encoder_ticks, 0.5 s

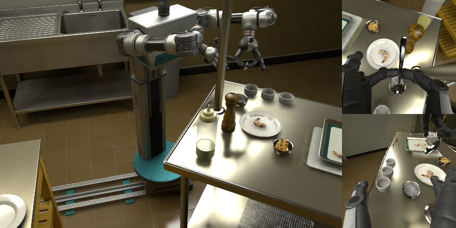R joints 105 -10 -94 125 -148 99 12, 405 165 208, 83 44 -34, 50 -86 11, 126, tips 0 -76 145, 23 99 133, 0 74 147, -23 99 133. L joints 96 46 -75 106 -90 70 -76, 563 103 272, 42 -46 -79, -75 -66 -1, 2, tips 0 13 129, 23 -79 145, 0 -7 130, -23 -82 144. Torso joints 776. Base. Camera 1434 -1106 1058, -62 51 -60, 64 77 0
3243,1932,975,3471,359,3178,2186,126,0,-76,145,23,99,133,0,74,147,-23,99,133,3135,2570,1195,3259,1022,2843,1179,2,0,13,129,23,-79,145,0,-7,130,-23,-82,144,776,0,0,2048

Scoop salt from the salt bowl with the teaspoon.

3247,1935,981,3471,365,3177,2182,126,0,-75,145,23,103,129,0,74,147,-23,103,129,3139,2568,1199,3256,1026,2850,1177,0,0,9,127,23,-78,145,0,-1,127,-23,-83,143,728,0,0,2048
